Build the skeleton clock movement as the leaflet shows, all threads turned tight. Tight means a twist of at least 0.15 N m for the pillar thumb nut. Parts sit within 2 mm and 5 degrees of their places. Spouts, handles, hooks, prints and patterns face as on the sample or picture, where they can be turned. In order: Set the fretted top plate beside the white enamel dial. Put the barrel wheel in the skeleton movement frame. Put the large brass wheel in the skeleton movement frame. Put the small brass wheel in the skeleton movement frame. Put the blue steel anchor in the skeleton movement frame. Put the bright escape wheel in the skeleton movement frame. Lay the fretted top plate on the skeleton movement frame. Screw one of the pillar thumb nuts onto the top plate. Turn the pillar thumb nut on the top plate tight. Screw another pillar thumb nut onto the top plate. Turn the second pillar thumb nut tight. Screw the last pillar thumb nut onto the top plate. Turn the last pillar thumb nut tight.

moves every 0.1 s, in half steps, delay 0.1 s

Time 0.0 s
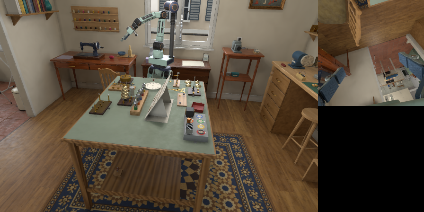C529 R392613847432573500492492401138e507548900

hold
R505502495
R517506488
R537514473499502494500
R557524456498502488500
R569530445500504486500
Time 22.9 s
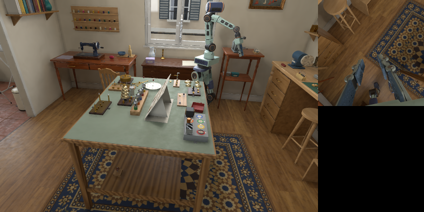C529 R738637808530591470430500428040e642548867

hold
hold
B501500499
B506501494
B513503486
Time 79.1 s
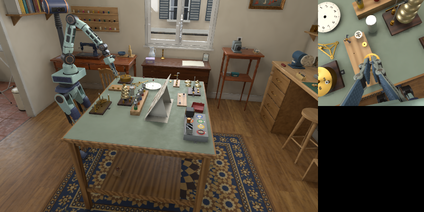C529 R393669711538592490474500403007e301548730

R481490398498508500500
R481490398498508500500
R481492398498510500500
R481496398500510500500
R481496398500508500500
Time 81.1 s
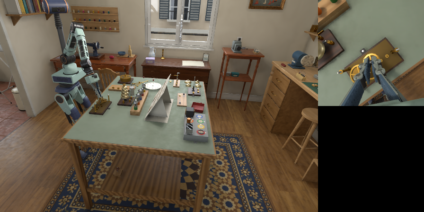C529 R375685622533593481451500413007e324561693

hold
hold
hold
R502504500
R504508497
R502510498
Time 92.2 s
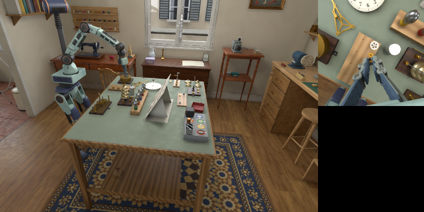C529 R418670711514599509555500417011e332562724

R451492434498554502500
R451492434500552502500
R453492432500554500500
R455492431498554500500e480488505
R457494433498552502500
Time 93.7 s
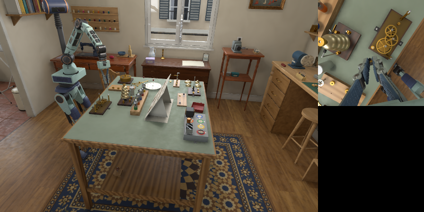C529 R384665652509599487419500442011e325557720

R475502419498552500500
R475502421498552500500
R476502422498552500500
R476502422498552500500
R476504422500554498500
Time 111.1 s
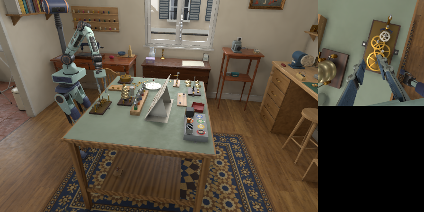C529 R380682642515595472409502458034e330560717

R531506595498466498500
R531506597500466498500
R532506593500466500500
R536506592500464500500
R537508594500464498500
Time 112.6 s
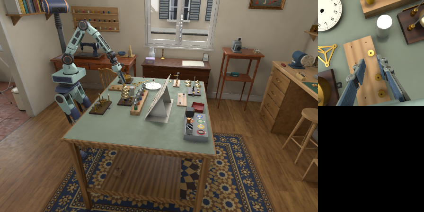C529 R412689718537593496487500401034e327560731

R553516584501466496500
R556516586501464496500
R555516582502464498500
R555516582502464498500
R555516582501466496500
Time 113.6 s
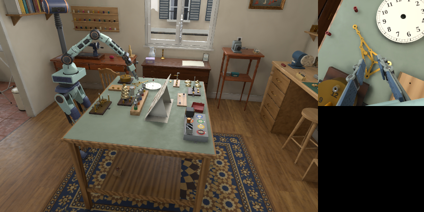C529 R441698763534591521552500415034e349581733

R520532530500488498500
R508528513
R502516502
hold
R500500500
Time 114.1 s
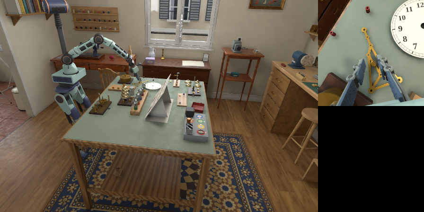C529 R446705770533591525560500420034e354590736

hold
hold
R497502496
R495504493502500498500
R495504491
R497506494
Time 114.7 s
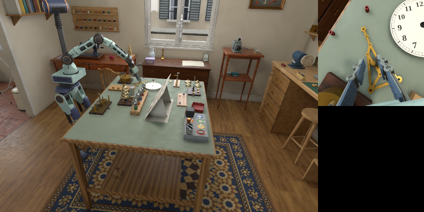C529 R445706769534591525560500420034e354589735

R500508500
R500510500
R500510500
R500510500
R500508500
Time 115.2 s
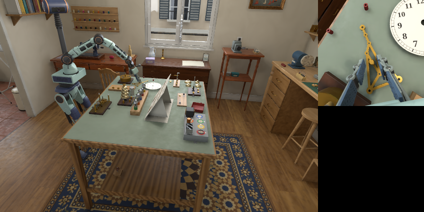C529 R445708769534591525560500420034e355590734

R500508500
R500508500
hold
hold
hold
R500500500500500500466
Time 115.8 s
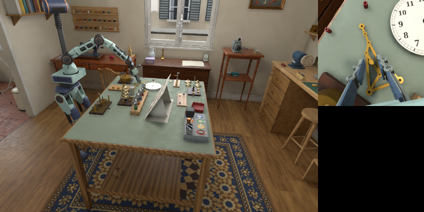C529 R445710769534591525560500420035e356591734

hold
hold
hold
hold
hold
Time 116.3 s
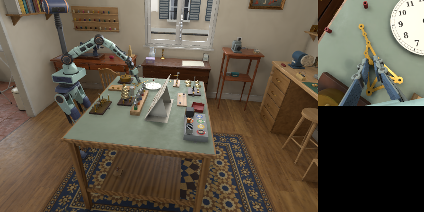C529 R445710769534591525560500420015e356591734

R500494498
R497482496
R491470489500504500500
R481460476500512500500
R469458462500522500500
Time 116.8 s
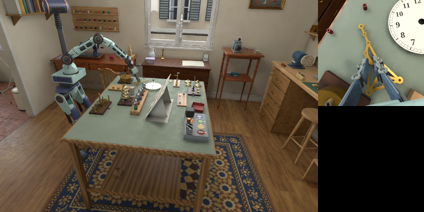C529 R444706767534591525558500419015e354588733

R457462449500530502500
R452468442500536502500
R450470438498538500500
R447470434498538500500
R445470435498538502500
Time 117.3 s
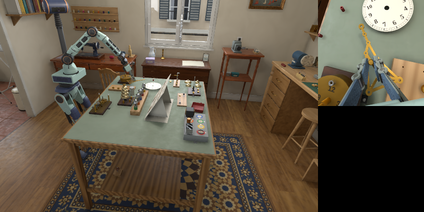C529 R431696752541590513531500405015e342573734

R445470433500538502500
R445470437500538500500
R447470434498538500500
R445468435498540500500
R447470436498538502500
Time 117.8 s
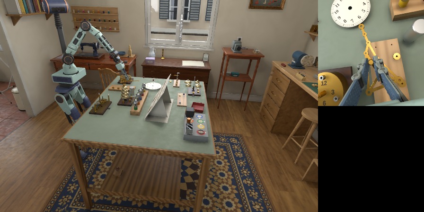C529 R416688734543590498495500400015e328562738

R447472434498538502500
R449472434498538500500
R447472434498538500500
R451474436498538500500
R455476435498540502500
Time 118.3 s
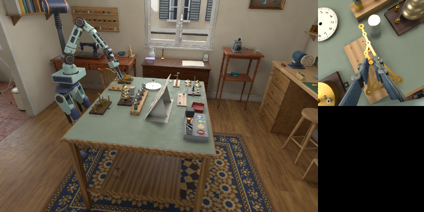C529 R402680716539591483460500408015e315556744

R457478437498538502500
R461480436498538500500
R464482438498538500500e492510533
R466484440498538500500
R466484438498538500500
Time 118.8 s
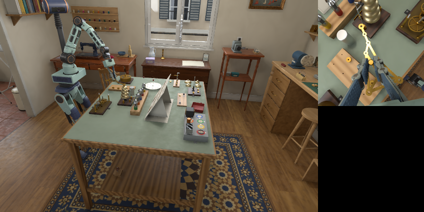C529 R390675699530591471430500429015e309556751

R465484430498538500500
R465486420500538500500
R466488410500538500500
R469492405498538500500
R478496408498538500500
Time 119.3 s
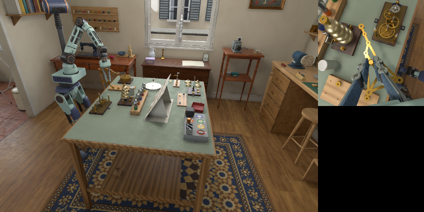C529 R381672678518591462409500458015e313558753

R484502409498538500500
R490506409500538500500
R495508412500536500500
R497510412498536500500
R497512414498538500500
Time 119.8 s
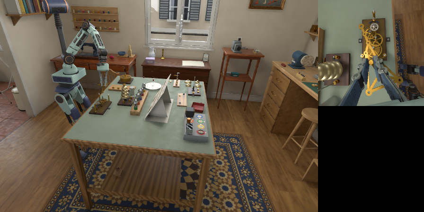C529 R378673653503591458400500493015e330566746

R497512418498538500500e570554463
R499516428500534498500e561552460
R498524438498526498500
R498528454498518498500
R499528476
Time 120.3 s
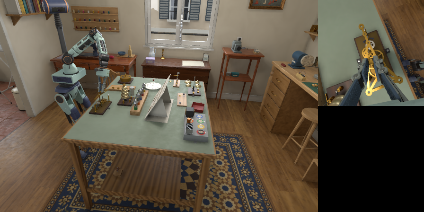C529 R377678633489591459403499524015e348580735

R499520492
R500508498500500500500
hold
hold
hold
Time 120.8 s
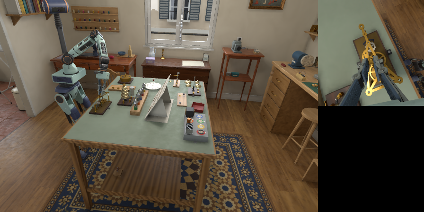C529 R377682630489591459404500526015e351583732

R500500502
R500504502500500502500
R500508502
R500510502
R500510502
R500510500
R500510498
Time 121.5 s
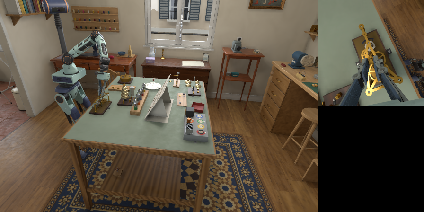C529 R377684631488591459404499526015e352584732

R498510500
R500510500
R500512500
R500512500
R500510500
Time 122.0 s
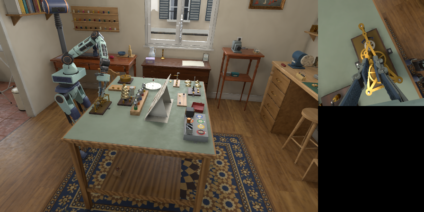C529 R377688631488591459404499526015e353586731

R500506500
R500504500
hold
hold
R500502502500500502510
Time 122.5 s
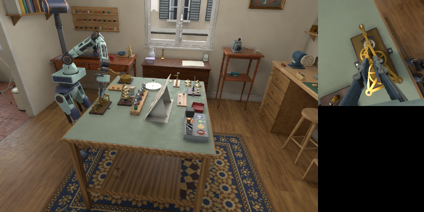C529 R377689631488591459404499526015e353586731

R500502502500500502509
hold
hold
hold
hold
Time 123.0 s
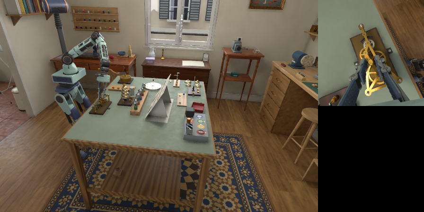C529 R377689631488591459404499526025e354587731

hold
hold
R500490500
R501478504500500500515
R502464518500490500500
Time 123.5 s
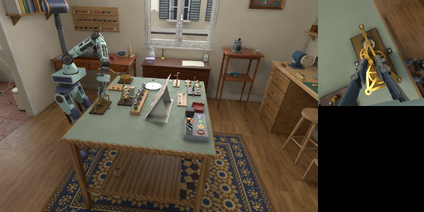C529 R377688631487591459404499526024e353586731

R502460532502478502500
R502472544506460503500
R503488550509442505500
R504500560511434505500
R505504566511434505500
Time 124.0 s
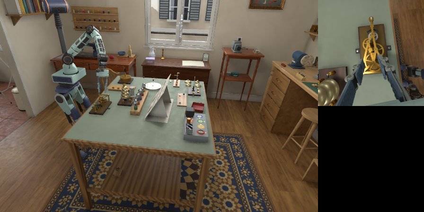C529 R378681642500592461400496491039e342573734

R505508568511434507500
R505508568511436507500
R505508570511434505500
R503510570511434505500
R503510568511434505500e463476463
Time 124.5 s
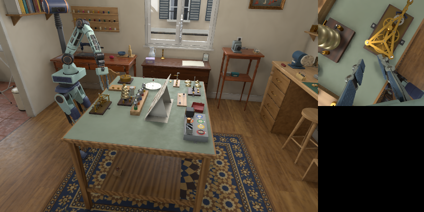C529 R379683661516596475425495434039e325557726

R505512570511434507500
R505512570509434507500
R503512568505434507500
R503514566501434510500
R503514568499434510500
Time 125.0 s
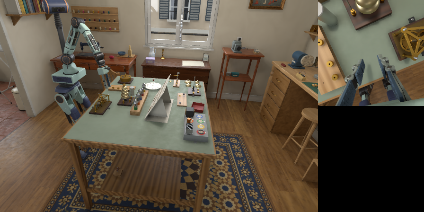C529 R380686680519598493479497402039e318553718

R503516568499434510500
R503516566497434510500
R504516564497434510500
R505516568497432510500
R501518568497434510500
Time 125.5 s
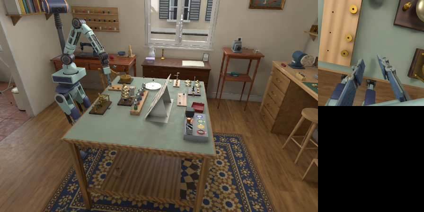C529 R381690698511599500542495409039e319554719

R501518566497434510500
R504518560497434510500
R503522554497436508500e524516517
R502528548497448506500
R499532540499464506500
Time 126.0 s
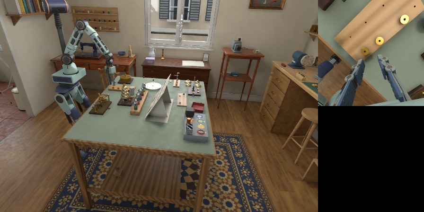C529 R382696715502600500587498450039e325557722

R501532526501482504500
R502528512500494500500
hold
R498504500
hold
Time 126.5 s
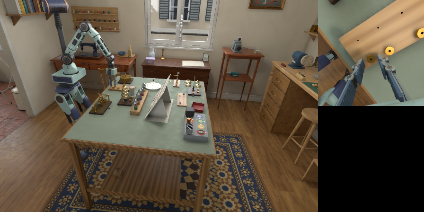C529 R382702719500600499592500461039e331561725

hold
R502500500
R502504500
R502508502502500500500
R500508502
R500508502
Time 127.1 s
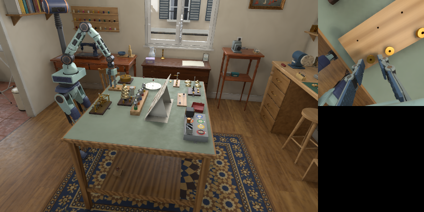C529 R382703720500600500592500461039e331562724

R500510502
R500510500
R500508498
R500508500
hold
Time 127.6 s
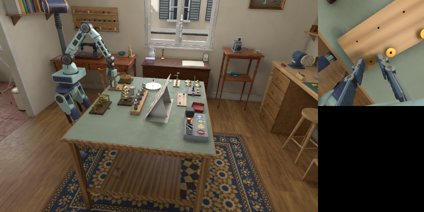C529 R382706720500600500592500461039e333563724

hold
hold
R500500498500500500461
hold
R500500500
hold
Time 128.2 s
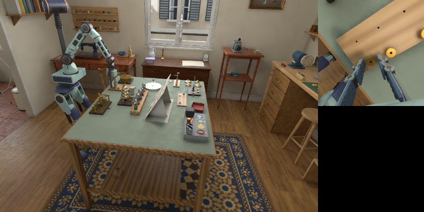C529 R382706720500600501592500461032e334563724

hold
hold
R500498500
R500486498
R499472496
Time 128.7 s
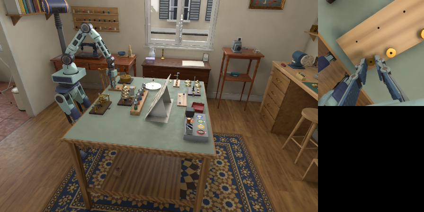C529 R382706720500600500592500461023e333563724

R496456484500496500500
R492448471500488500500
R491454461500476502500
R490466455500464502500
R489472447500458500500
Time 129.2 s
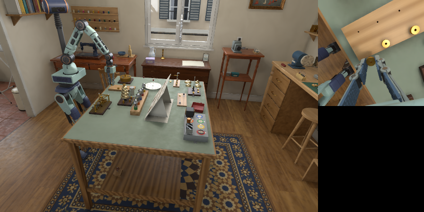C529 R380694713500600501596500474023e325557720

R486476439500458500500
R485478435500460500500
R486480437500458502500
R486480437500458500500
R486480437500458500500
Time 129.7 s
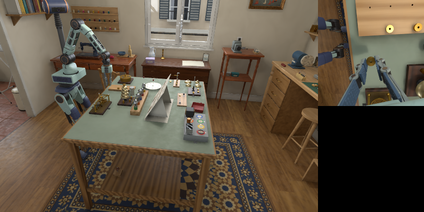C529 R377688696500600501599500513023e319554711

R486482437500460500500
R488484437498460500500e487498481
R487484435498458500500e489498481
R485484433500458500500e489500477
R485486433500460500500
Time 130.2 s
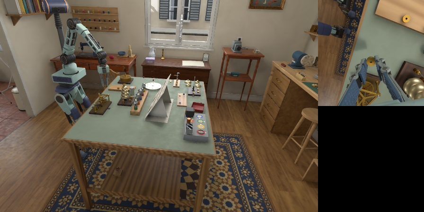C529 R373683678500600500586500550023e315553704

R485486433500458500500
R485486435498458500500
R486490439500460500500e487504465
R489494447500464500500e477506445
R490496457500470500500e465510430
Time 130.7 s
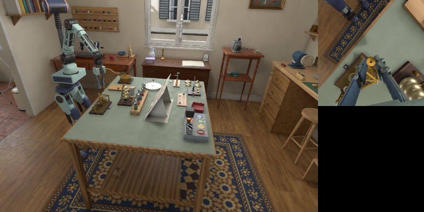C529 R369680661499600500561500579023e311553696

R491496463500474500500e458514425
R491504463500474500500e457522417
R493510461500474500500e459528415
R496518470502484498500e471528433
R498522484e486524455
